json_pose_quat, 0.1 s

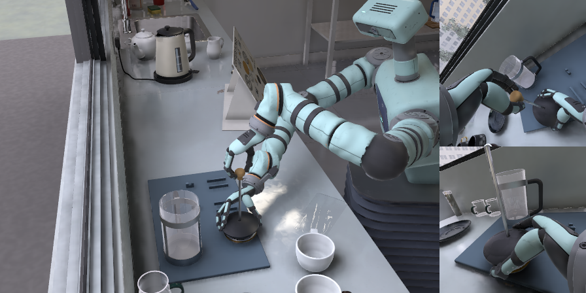R 537 345 40, -19 81 -55, 96 27 8, 81, tips 14 -13 101, 18 88 105, 4 90 105. L 537 343 213, -1 -1 -100, -82 -57 1, 25, tips 13 -21 104, 20 -58 105, 5 -58 106. Base. Camera 461 1330 889, 11 -85 -52, -99 -11 -2
{"right": {"position": [0.537, 0.345, 0.040], "rotation": [0.355, -0.515, -0.715, -0.312], "gripper": 0.081, "thumb": [0.014, -0.013, 0.101], "index": [0.018, 0.088, 0.105], "middle": [0.004, 0.090, 0.105]}, "left": {"position": [0.537, 0.343, 0.213], "rotation": [0.007, 0.887, -0.462, 0.000], "gripper": 0.025, "thumb": [0.013, -0.021, 0.104], "index": [0.020, -0.058, 0.105], "middle": [0.005, -0.058, 0.106]}, "base": [0.000, 0.000, 0.000]}

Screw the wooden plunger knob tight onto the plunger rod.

{"right": {"position": [0.536, 0.346, 0.039], "rotation": [0.356, -0.516, -0.715, -0.310], "gripper": 0.075, "thumb": [0.012, -0.010, 0.102], "index": [0.016, 0.084, 0.105], "middle": [0.005, 0.085, 0.106]}, "left": {"position": [0.539, 0.343, 0.214], "rotation": [0.002, 0.970, -0.242, 0.000], "gripper": 0.019, "thumb": [0.013, -0.025, 0.104], "index": [0.020, -0.054, 0.105], "middle": [0.005, -0.058, 0.105]}}
